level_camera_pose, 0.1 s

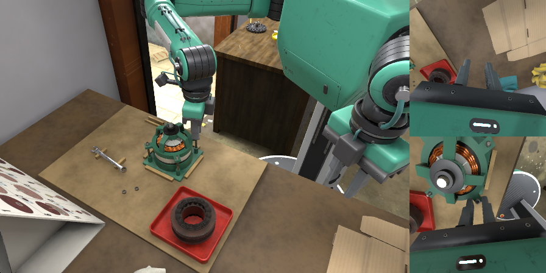R -12 527 564, 0 100 1, 18 -1 98, 17. L 240 384 294, 1 100 0, 46 0 -89, 30. Base. Camera 1446, 1 69 72, 100 -2 0
R497632391500600501518499598017 L560596323501600500546500411030 B500500500

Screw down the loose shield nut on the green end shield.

R497632391500600501470499595017
